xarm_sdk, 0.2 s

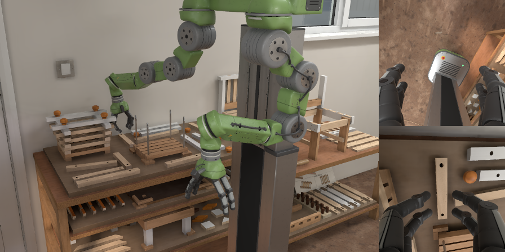R 199 -733 104, -14 0 -99, -99 0 14, 37, tips 18 -27 147, 18 26 147, -18 26 147, -18 -26 147. L 265 190 153, 0 0 -100, 35 -94 0, 126, tips 18 74 147, 18 -74 147, -18 -74 147, -18 74 147. Base. Camera 862 1073 770, -48 -81 -33, -86 51 1
right.set_servo_cartesian([198.7, -733.2, 104.4, 171.7, 0.2, -90.2])
right.set_gripper_position(249)
right.move_thumb(18.4, -26.8, 146.5)
right.move_index(18.4, 26.1, 146.8)
right.move_middle(-18.4, 26.1, 146.8)
right.move_ring(-18.4, -26.1, 146.8)
left.set_servo_cartesian([264.7, 190.4, 152.5, -180.0, 0.0, 20.2])
left.set_gripper_position(850)
left.move_thumb(18.4, 74.0, 146.6)
left.move_index(18.4, -74.1, 146.5)
left.move_middle(-18.4, -74.1, 146.5)
left.move_ring(-18.4, 74.1, 146.5)
base.move(0.0, 0.0, 0.0)

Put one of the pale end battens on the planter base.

right.set_servo_cartesian([198.0, -728.8, 98.4, 171.7, 0.1, -90.3])
right.set_gripper_position(252)
right.move_thumb(18.4, -27.0, 146.6)
right.move_index(18.4, 26.4, 146.9)
right.move_middle(-18.4, 26.4, 146.9)
right.move_ring(-18.4, -26.4, 146.9)
left.set_servo_cartesian([264.8, 189.9, 152.6, -180.0, 0.0, 20.2])
